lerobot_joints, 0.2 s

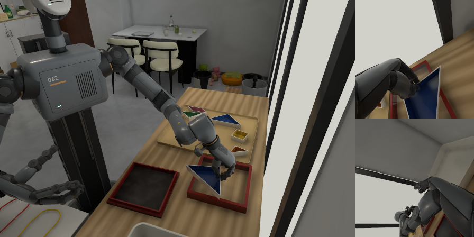R joints 8 35 11 101 -76 59 -125, 552 -195 373, 4 98 17, 92 3 -39, 96, tips 17 -13 122, 29 106 123, 6 107 125, -18 107 121. L joints 38 30 -28 79 17 -88 64, 680 267 111, -11 -8 -99, -79 -59 14, 0, tips 17 -40 122, 24 -54 124, 6 -53 123, -13 -42 56. Torso joints 669. Base. Camera 1044 -256 766, -64 56 -54, 67 74 -2
{"right_j1.pos": 7.6, "right_j2.pos": 34.8, "right_j3.pos": 10.6, "right_j4.pos": 101.4, "right_j5.pos": -76.0, "right_j6.pos": 59.3, "right_j7.pos": -125.2, "right_grip.pos": 100, "right_thumb_x.pos": 16.8, "right_thumb_y.pos": -12.7, "right_thumb_z.pos": 121.9, "right_index_x.pos": 29.1, "right_index_y.pos": 106.0, "right_index_z.pos": 123.5, "right_middle_x.pos": 5.6, "right_middle_y.pos": 107.0, "right_middle_z.pos": 124.6, "right_ring_x.pos": -18.0, "right_ring_y.pos": 106.8, "right_ring_z.pos": 121.1, "left_j1.pos": 37.9, "left_j2.pos": 29.9, "left_j3.pos": -27.6, "left_j4.pos": 79.3, "left_j5.pos": 16.8, "left_j6.pos": -87.7, "left_j7.pos": 63.9, "left_grip.pos": 0, "left_thumb_x.pos": 16.6, "left_thumb_y.pos": -40.2, "left_thumb_z.pos": 122.3, "left_index_x.pos": 24.1, "left_index_y.pos": -53.8, "left_index_z.pos": 124.1, "left_middle_x.pos": 5.6, "left_middle_y.pos": -52.9, "left_middle_z.pos": 123.4, "left_ring_x.pos": -13.5, "left_ring_y.pos": -42.1, "left_ring_z.pos": 56.4, "t1.pos": 668.8, "forward.pos": 0.0, "left.pos": 0.0, "turn_left.pos": 0.0}

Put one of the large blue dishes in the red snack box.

{"right_j1.pos": 7.5, "right_j2.pos": 34.8, "right_j3.pos": 10.7, "right_j4.pos": 101.5, "right_j5.pos": -76.0, "right_j6.pos": 59.3, "right_j7.pos": -125.2, "right_grip.pos": 100, "right_thumb_x.pos": 16.8, "right_thumb_y.pos": -12.7, "right_thumb_z.pos": 121.9, "right_index_x.pos": 29.1, "right_index_y.pos": 105.9, "right_index_z.pos": 123.5, "right_middle_x.pos": 5.6, "right_middle_y.pos": 107.0, "right_middle_z.pos": 124.6, "right_ring_x.pos": -18.0, "right_ring_y.pos": 106.8, "right_ring_z.pos": 121.1, "left_j1.pos": 35.8, "left_j2.pos": 31.2, "left_j3.pos": -27.1, "left_j4.pos": 83.9, "left_j5.pos": 18.1, "left_j6.pos": -87.5, "left_j7.pos": 60.3, "left_grip.pos": 0, "left_thumb_x.pos": 22.6, "left_thumb_y.pos": -74.2, "left_thumb_z.pos": 103.3, "left_index_x.pos": 22.1, "left_index_y.pos": -34.8, "left_index_z.pos": 114.9, "left_middle_x.pos": 5.6, "left_middle_y.pos": -36.1, "left_middle_z.pos": 113.3, "left_ring_x.pos": -13.4, "left_ring_y.pos": -42.2, "left_ring_z.pos": 56.3, "t1.pos": 668.9, "forward.pos": 0.0, "left.pos": 0.0, "turn_left.pos": 0.0}
